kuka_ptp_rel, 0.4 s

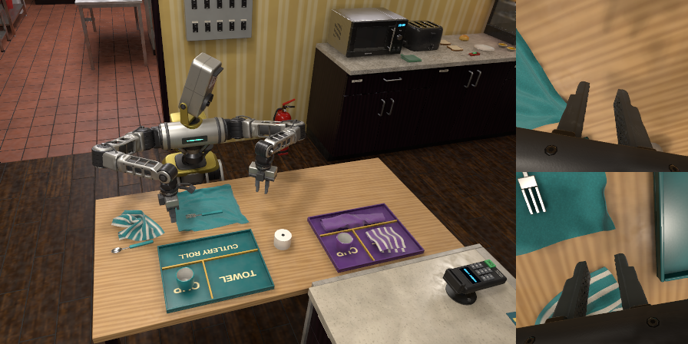R joints 110 37 -101 93 -75 89 -38, 476 -158 83, 3 1 -100, 100 4 3, 28. L joints 109 52 -93 104 104 -99 18, 426 230 107, 0 1 -100, 57 82 0, 28. Torso joints 289. Base. Camera 1707 -229 1178, -77 26 -58, 29 95 4

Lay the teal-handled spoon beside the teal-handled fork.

R: PTP_REL {A1 -2.31, A2 4.78, A3 -0.55, A4 -6.61, A5 -1.79, A6 1.24, A7 -13.09}
L: GRIP(28.6)
